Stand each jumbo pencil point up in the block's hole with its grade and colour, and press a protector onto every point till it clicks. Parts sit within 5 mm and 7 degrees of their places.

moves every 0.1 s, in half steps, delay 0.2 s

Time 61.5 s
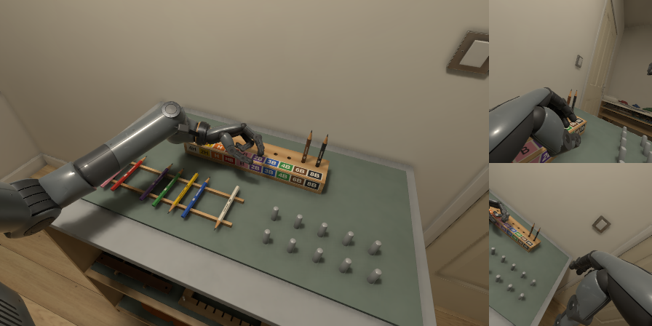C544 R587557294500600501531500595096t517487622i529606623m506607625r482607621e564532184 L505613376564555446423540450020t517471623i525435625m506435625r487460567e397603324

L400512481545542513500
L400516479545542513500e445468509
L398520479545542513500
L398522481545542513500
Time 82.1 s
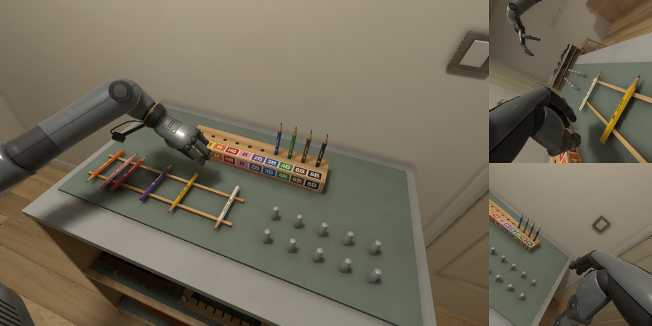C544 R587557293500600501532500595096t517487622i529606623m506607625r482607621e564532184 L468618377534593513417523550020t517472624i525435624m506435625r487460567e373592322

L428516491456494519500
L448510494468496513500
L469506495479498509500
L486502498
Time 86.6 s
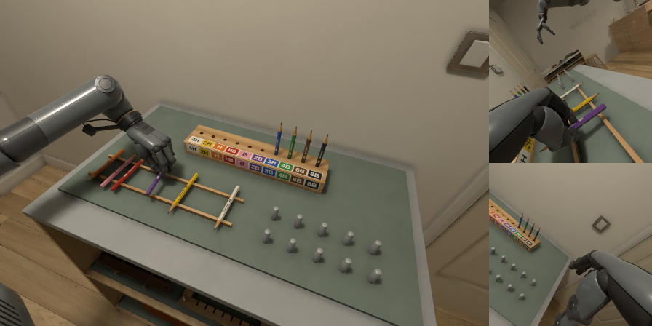C544 R587557294500600501532500595096t517487622i529606623m506607625r482607621e564532184 L451624376524596488412527539006t517464623i525440624m506442625r487460560e371591321

L592446522556506471500r500499498
L593452524558506471500
L593462526558506471500
L593472526558504471500r500498499
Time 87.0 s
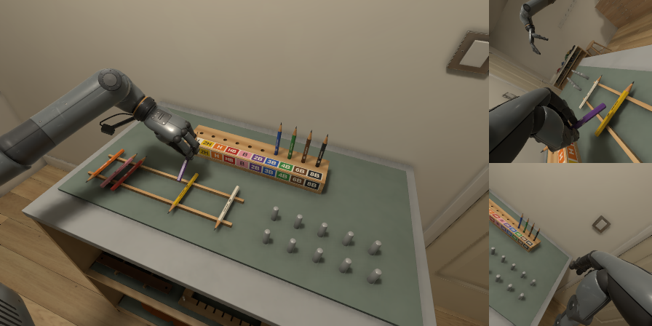C544 R587557293500600501532500595096t517487622i529606623m506607625r482607621e564532184 L472612382543587524419525553006t517464623i525440624m506442625r487459557e377595322

L595480526558504471500
L595488526558506471500
L593496528557504473500
L590500531553504474500
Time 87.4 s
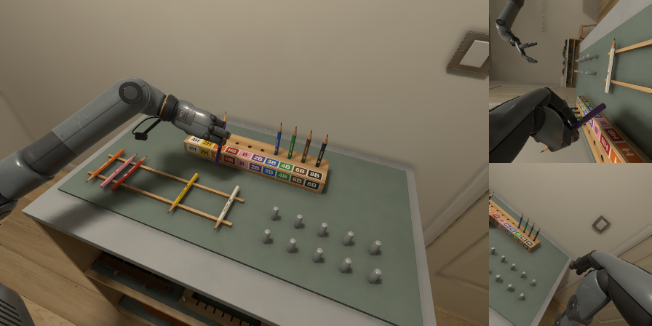C544 R587557293500600501532500595096t517487622i529606623m506607625r482607621e564532184 L493605389560558555426515566006t517464623i525440624m506442625r486457556e387601321

L580504530545504477500
L565510528534502485500
L546512523521502491500
L527512516
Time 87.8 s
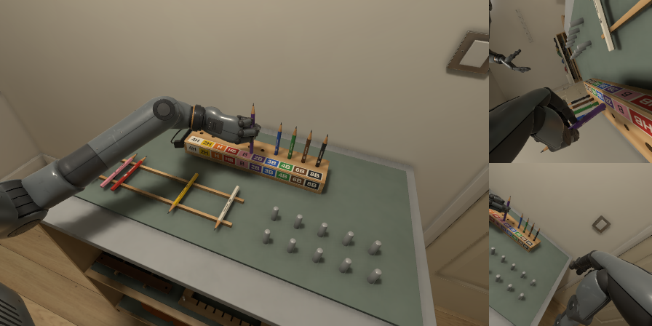C544 R587557293500600501532500595096t517487622i529606623m506607625r482607621e564532184 L512603396570524568430503571006t517464623i525440624m506442625r486457556e399604323

L511508508502500498500
L503504504
hold
hold
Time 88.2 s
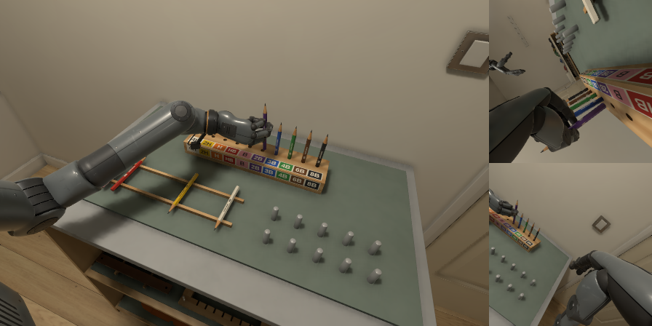C544 R587557294500600501532500595096t517487622i529606623m506607625r482607621e564532184 L517605399571517569430500572006t517464623i525440624m506442625r486457556e402604324

hold
hold
hold
L498502500
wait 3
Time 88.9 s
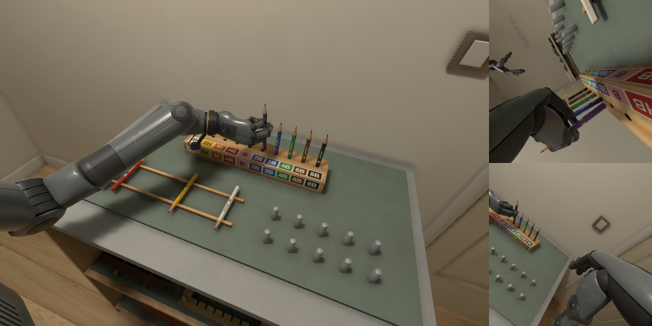C544 R587557293500600501532500595096t517487622i529606623m506607625r482607621e564532184 L517606399571518569430500572006t517464623i525440624m506442625r486457556e402604324

L502500500505500505500t500492497i500506498m500506497
L502500500514500514500
L502502502515500516500
L502506500
L502510500
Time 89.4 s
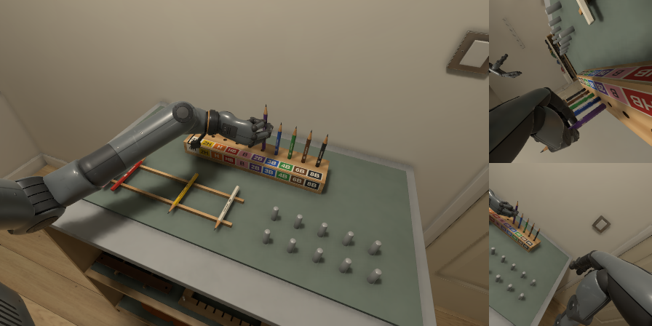C544 R587557294500600501532500595096t517487622i529606623m506607625r482607621e564532184 L517606399570518570431491571006t517464623i525441624m506443625r486457556e402603325

L500512500
L500512500
L498512500
L498514500
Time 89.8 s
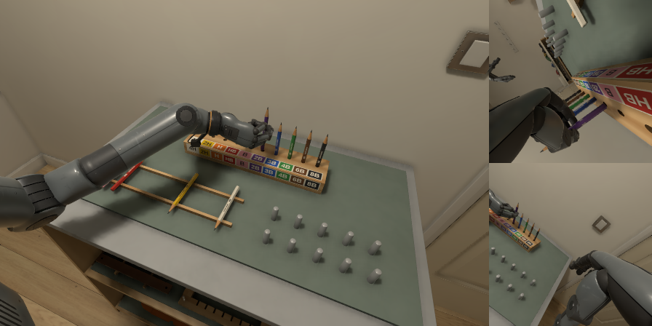C544 R587557294500600501532500595096t517487622i529606623m506607625r482607621e564532184 L518608399569518570431489571006t517464623i525441624m506443625r486457556e402603325

L500498500
hold
hold
L498500500
